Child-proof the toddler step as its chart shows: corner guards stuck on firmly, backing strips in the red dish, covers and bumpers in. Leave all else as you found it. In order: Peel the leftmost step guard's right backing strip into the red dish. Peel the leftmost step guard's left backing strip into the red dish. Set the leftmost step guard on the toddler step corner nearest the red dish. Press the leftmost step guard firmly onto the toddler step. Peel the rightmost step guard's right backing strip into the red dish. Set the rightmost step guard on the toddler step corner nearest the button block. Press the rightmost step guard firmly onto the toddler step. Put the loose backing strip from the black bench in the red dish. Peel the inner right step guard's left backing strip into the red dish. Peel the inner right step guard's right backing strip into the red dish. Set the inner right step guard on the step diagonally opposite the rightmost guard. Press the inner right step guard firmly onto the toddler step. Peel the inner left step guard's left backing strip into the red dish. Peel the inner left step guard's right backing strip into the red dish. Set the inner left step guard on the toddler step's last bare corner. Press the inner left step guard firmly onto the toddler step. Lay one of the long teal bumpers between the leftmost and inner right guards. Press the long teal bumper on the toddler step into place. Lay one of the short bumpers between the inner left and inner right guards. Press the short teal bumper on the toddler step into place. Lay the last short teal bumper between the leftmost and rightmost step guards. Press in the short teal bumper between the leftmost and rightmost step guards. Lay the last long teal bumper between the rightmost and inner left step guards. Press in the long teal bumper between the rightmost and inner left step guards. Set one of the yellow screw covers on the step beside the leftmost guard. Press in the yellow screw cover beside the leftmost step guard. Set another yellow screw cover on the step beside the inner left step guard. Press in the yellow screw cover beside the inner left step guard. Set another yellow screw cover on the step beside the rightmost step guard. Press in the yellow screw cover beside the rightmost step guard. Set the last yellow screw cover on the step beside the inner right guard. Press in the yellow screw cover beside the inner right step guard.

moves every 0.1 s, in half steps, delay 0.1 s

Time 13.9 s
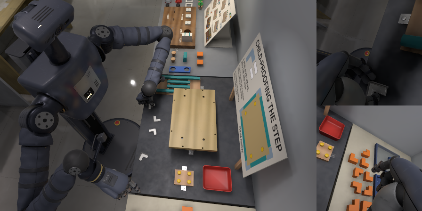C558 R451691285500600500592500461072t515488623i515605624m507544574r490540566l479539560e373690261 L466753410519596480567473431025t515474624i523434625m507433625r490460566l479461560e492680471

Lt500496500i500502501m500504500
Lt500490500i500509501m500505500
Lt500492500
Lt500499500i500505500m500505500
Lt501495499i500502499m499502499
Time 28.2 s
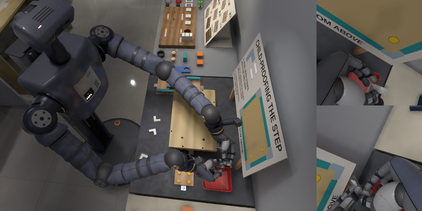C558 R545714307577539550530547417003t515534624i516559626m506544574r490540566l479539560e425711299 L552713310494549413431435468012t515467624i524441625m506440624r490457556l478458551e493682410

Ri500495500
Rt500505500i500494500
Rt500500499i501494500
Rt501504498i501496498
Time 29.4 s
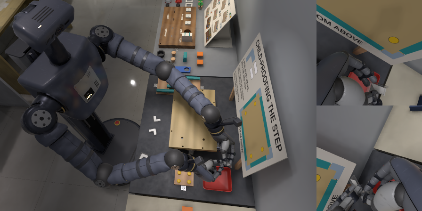C558 R545714307577539550530547417000t515538624i517554625m506544569r490540561l479540555e425711299 L552713310494549413431435468012t515467624i524441625m506439625r490457556l478458551e493682410

R496500499
R494500500
R494500500
R494498500t500505498m500500501r499501500
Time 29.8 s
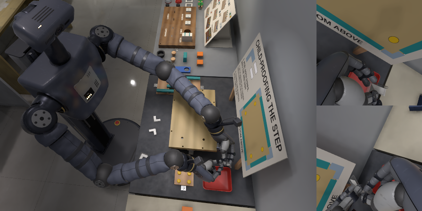C558 R544714307577539550530547417000t515539624i517555626m506544567r490541560l479541554e424712299 L552713310494549413431435468012t514467624i524441625m506440625r490457556l478458551e493682410

R494500500
R494500500t499504499 Lt503485495i498510496m500506497
R493500498 Lt503487496i498508497m500505498
R493500498
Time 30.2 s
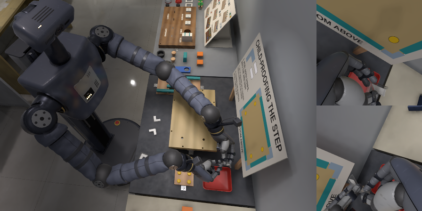C558 R543714307577539550530547417000t516539624i517555626m506544567r490541560l478541554e423712299 L552713310494549413431435468012t514467624i524441625m506440625r490457556l478458551e493682410

R493500498t500504499
R493500498t501503499
R491500497i500496499
R483498491
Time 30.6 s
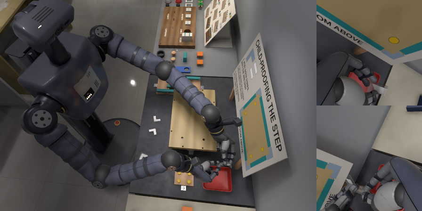C558 R542714307577539550530547417000t515541624i517553625m506544568r490541560l478541554e422713298 L552713310494549413431435468013t514467624i524440625m506440625r490457556l478458551e493682410

R477498486
R483498491
R493498496
hold
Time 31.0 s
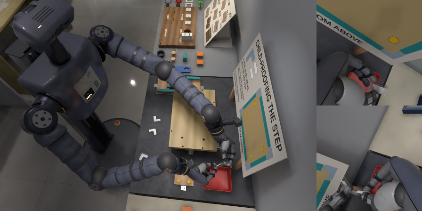C558 R538713305577539550530547417000t515540624i517552625m506544568r490541560l478541554e419714296 L552713310494549413431435468013t514467624i524440625m506440625r490457556l478458551e493682410

hold
R495510491495500506500
R490524480491500513500
R504554478489500518500
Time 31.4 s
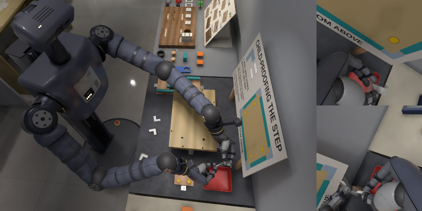C558 R538714304577540550530547417000t515540624i517552625m506544568r490541560l478541554e419714296 L552713310494549413431435468013t514467624i524440625m506440625r490457556l478458551e493682410

R521582485486500523500e525486507
R529598493484500524500e530488516
R528596496487500519500t502505499r500500499e530492522
R518578497493500511500t502504499m500500499e519498521
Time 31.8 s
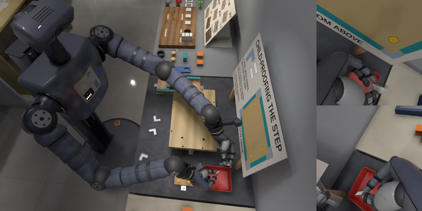C558 R540730300569556545523542412000t515540624i517552625m506544568r490541560l478541554e423711297 L552713310494549413431435468013t514467624i524440625m506440625r490457556l478458551e493682410

R506554500495500506500t502505498i501496498e507502517
R500528500t502504499r500501499l500500499e502502508
Rt501503499i500497499
R500500500l501500500
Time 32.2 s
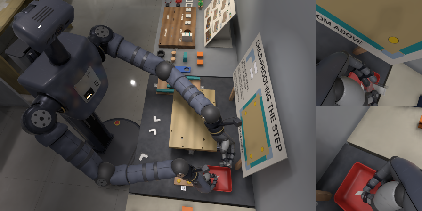C558 R543743300566562543521540411000t515541624i517552625m506544567r490541559l478541554e425711300 L552713310494549413431435468013t514467624i524440625m506440625r490457556l478458551e493682410

R500500500r500500501
Rt501502499i500498499l500500501
Rt500501500i500499500r500499500l499500500
Rt500499500i500501500r500500499
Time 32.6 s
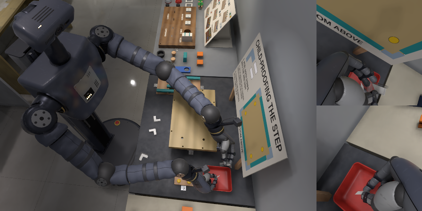C558 R543743300566562543521540411000t515540624i516553625m506544567r490542560l478541554e425711300 L552713310494549413431435468013t514467624i524440625m506440625r490457556l478458551e493682410

Rt500498500i500502500l500500499
Rt500497500i499504500
Rt500496500
Rt500497500i499504500m500500502r500500502l501500501
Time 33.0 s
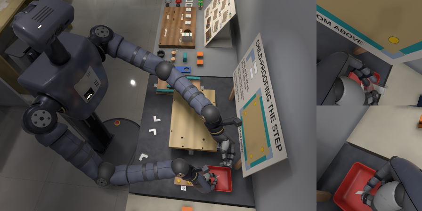C558 R543743300566562543521540411000t515538624i516555625m506544567r490542559l478540553e425711300 L552713310494549413431435468013t514467624i524440625m506440625r490457556l478458551e493682410

Rt500498500r500500503l501499504
Rt500498500i499503500m500501503r500500504
Rm500500502l501499504
Ri500502500m500500502r500500502
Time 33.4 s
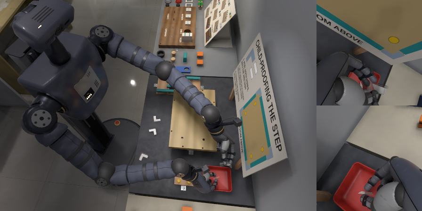C558 R543743300566562543521540411002t515535624i516559625m506545570r490542563l479539557e425711300 L552713310494549413431435468013t514467624i524440625m506440625r490457556l478458551e493682410

Rm500500502r500500502l500500502
Rm500500502
Rm500500502r500499501l500500501
R500496500r500499501
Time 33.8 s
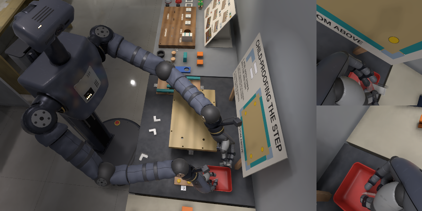C558 R543743300566562543521540411003t515534624i516560625m506545572r490542565l478539559e425711300 L552713310494549413431435468013t514467624i524440625m506440625r490457556l478458551e493682410

R498476499502500499500m500500501
R497450497506498500500m500499501r500499501
R493420492516492504500
R488398487526490509500m500499501
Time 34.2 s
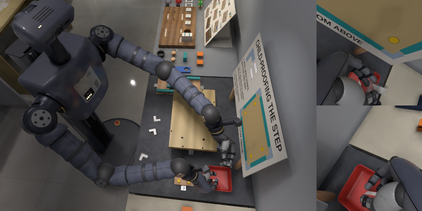C558 R542736300565560546522543412003t515534624i516560625m506544573r490540566l479539559e425710299 L552713310494549413431435468013t514467624i524440625m506440625r490457556l478458551e493682410

R483388484534498521500
R483394486539510532500e548428479
R491424499533516532500
R498460507524516524500
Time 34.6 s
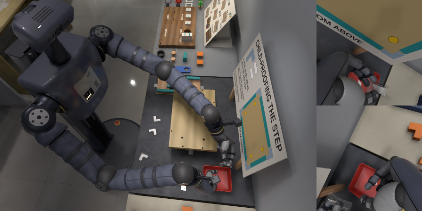C558 R539714297557557559511566426002t515534624i516560625m506543574r490540566l479539559e431700293 L552713310494549413431435468013t514467624i524440625m506440625r490457556l478458551e493682410

R500486508512510513500
R501496502504504505500
R500500500
hold
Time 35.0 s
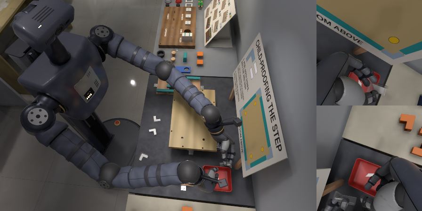C558 R539711298556557560501572431002t515534624i516560625m506543574r490540566l479539559e436694294 L552713310494549413431435468013t514467624i524440625m506440625r490457556l478458551e493682410

hold
hold
R516490505
R531478513498498499500
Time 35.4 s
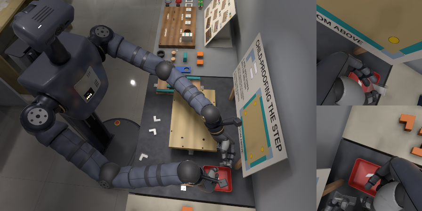C558 R539711298556557560501572431002t515534624i516560625m506543574r490540566l479539559e436694294 L552713310494549413431435468013t514467624i524440625m506440625r490457556l478458551e493682410

R543468518
R546470519498496499500
R537488520
R524510518
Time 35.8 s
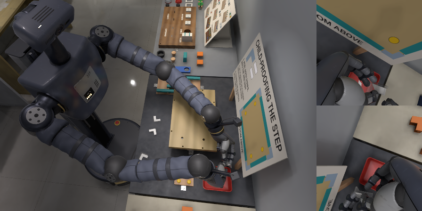C558 R548705302555557561503571430002t515534624i516560625m506543574r490540566l479539559e443686298 L552713310494549413431435468013t514467624i524440625m506440625r490457556l478458551e493682410

R512518513
R505516511
hold
hold
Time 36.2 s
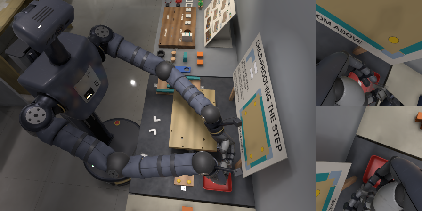C558 R551709305555558561503571430002t515534624i516560625m506543574r490540566l479539559e446685302 L552713310494549413431435468013t514467624i524440625m506440625r490457556l478458551e493682410

hold
Rt500502500i500497500
Rt500503500i500496500
Ri500496500
Rt500503500i500496500
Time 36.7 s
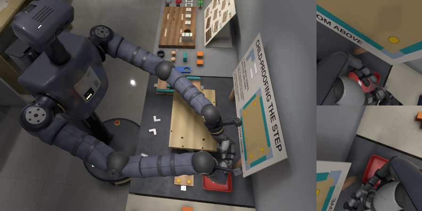C558 R551709305555558561503571430000t515536624i516557625m506543574r490540566l479539559e445685302 L552713310494549413431435468013t514467624i524440625m506440625r490457556l478458551e493682410

Rt500503500i500496500
R500500500t500503500i501495500
Rt500501499i500498499
Rt501505498i501495498m500500499r500500499l500500499
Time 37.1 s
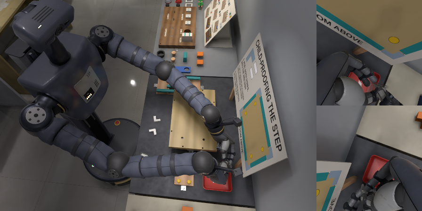C558 R551709305555558561503571430000t515537624i516554626m506543574r490540566l479539559e445685302 L552713310494549413431435468013t514467624i524440625m506439625r490457556l478458551e493682410

Rt501510496i501491496m500500497r500500497l501500497
hold
Rt501510497m500500497r500500497
Rm500500497r500500497l501501498
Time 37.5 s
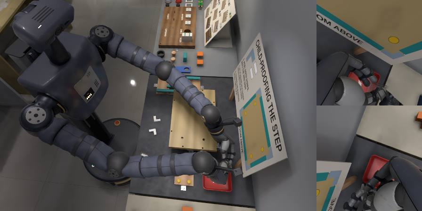C558 R551709305555558561503571430000t515538623i516553625m506544571r490540563l479539557e445685302 L552713310494549413431435468013t514467624i524440625m506440625r490457556l478458551e493682410

Rm500500497l501500498
Rm500500497r500500497l500500498
Rt501509497m500500497r500500497l500500498
hold
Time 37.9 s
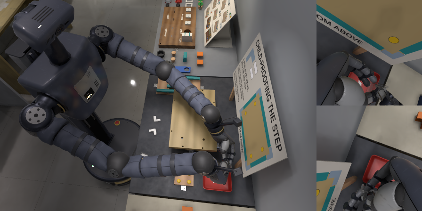C558 R551709305555558561503571430000t515539624i516553625m506544568r490540560l479539554e445685302 L552713310494549413431435468013t515467624i524440625m506440625r490457556l478458551e493682410

R499498498m500500497r500501498l500501498
R499496498
R499494496
R499494496499500498500m500501498r500501498l500501499 Lt502486496
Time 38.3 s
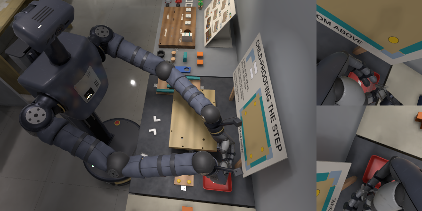C558 R551708305555558561503571430000t515539624i516553625m506544565r490541558l479540552e446685302 L552713310494549413431435468013t515467624i524440625m506440625r490457556l478458551e493682410

R501494496 Lt502484495i498509497
R501492496 Lt502482494i498510496m500506497
R501492496r499502499l500501499 Lt502480493i498511496m500507497
R501492496
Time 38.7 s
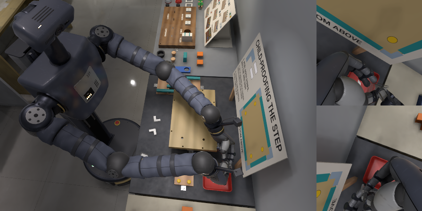C558 R551708304555557560504571429000t515539624i516553625m506545563r490541556l478541551e445685302 L552713310494549413431435468013t515468624i524441625m506440625r490457556l478458551e493682410

R500492494
R500490494
R500490492
R497490490
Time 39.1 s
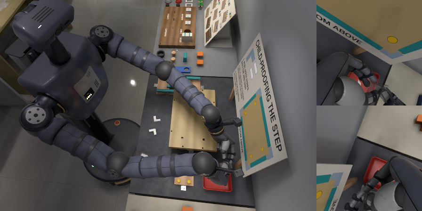C558 R551706303555557560504571429000t515540623i517551625m506545563r490543556l478542551e446684301 L552713310494549413431435468012t515467624i524441625m506440625r490457556l478458551e493682410

R491490484t501503499i501496498
R487492477t501504499i501495498
R483526478t500500502i500500501m500499511r500497510l501497509
R488536489
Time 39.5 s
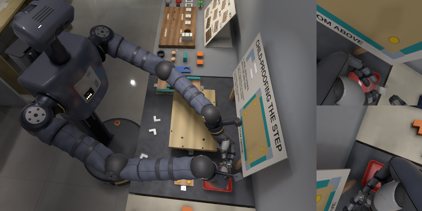C558 R549705299556557560504571429000t514541623i517551624m506545563r490543556l478542551e445683299 L552713310494549413431435468012t515467624i524441625m506440625r490457556l478458551e493682410

Rt501502501
Rt501503499i500496499
Rt501507498i501493498m500500499r500501499l500500499
R501496502t501505498i501494498m500500497r500500497l500500497
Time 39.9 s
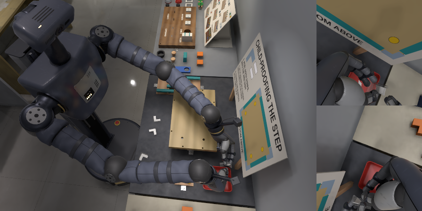C558 R548709299555557560504571429000t514541625i516552626m506544574r490540566l479539560e443687298 L552713310494549413431435468012t515467624i524441625m506440625r490457556l478458551e493682410

R503486503
R506478505m500500497r500500497l501501498
R506474506t501504499i500501500m500500499r500501500
R506476506m500500501r500500501l500500501
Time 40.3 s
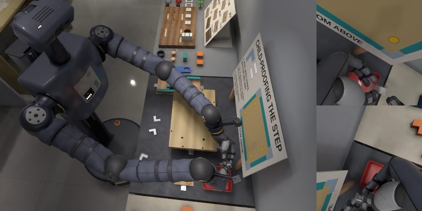C558 R549706299555557560504571430000t514539625i517549625m507544570r490540562l479540556e444685299 L552713310494549413431435468012t515467624i524441625m506440625r490457556l478458551e493682410

R503484503m500500503r500500503l500499502
Rt501504499
Rr500500502l500500502
Rm500500501
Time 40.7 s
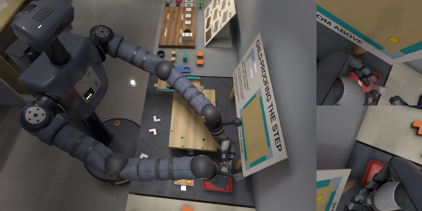C558 R549703300555557560504571429000t514539625i517550625m507544573r490540565l479539558e445683299 L552713310494549413431435468012t514467624i524441625m506440625r490457556l478458551e493682410

Ri500502500
hold
Rt501503499
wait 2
Rt501504499i500501500
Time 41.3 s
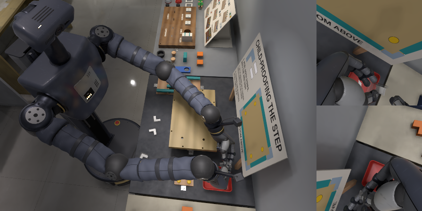C558 R549704300555557560504571429000t514539625i517550625m506544574r490540565l478539559e445683299 L552713310494549413431435468012t514467624i524441625m506440625r490457556l478458551e493682410

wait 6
Ri500502500
Rt500503499
hold
hold
hold
Ri500501500
Rt501504499
hold
hold
hold
Ri500502500
hold
Rt501503499
hold
hold
hold
Rt500504499i500501500l501500499
hold
Rm500500499r500500499
Ri500502500
hold
Rt501503499
hold
hold
hold
Rt500504499
Ri500501500
hold
Ri500502500
hold
Rt501503499
hold
hold
hold
Rt500504499i500501500
hold
hold
Ri500502500
hold
Rt501503499 Lt504481494i497512496
hold
hold
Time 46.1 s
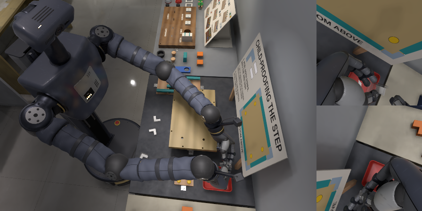C558 R549704300555557560504571429000t514539624i518550625m507544573r490540565l479539558e445683299 L552713310494549413431435468012t514467624i524440625m506440625r490457556l478458551e493682410

hold
Rt500504499
hold
Rm500500499r500500499l500500499
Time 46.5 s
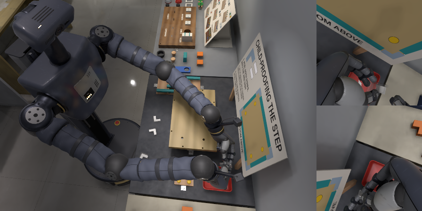C558 R549704300555557560504571429000t514539624i518550625m507544573r490540565l479539558e445683299 L552713310494549413431435468012t516466624i523440626m506440625r490457556l478458551e493682410

Rt500501499i499505501
Rt500489502i499515503m499500500
Rt499471503i497536503m500500501r500500501l500500501 Lt502482493m500508496
Rt501456500i498547500m500500502
Rt502462498i499544496m500500502r500500502l500500502
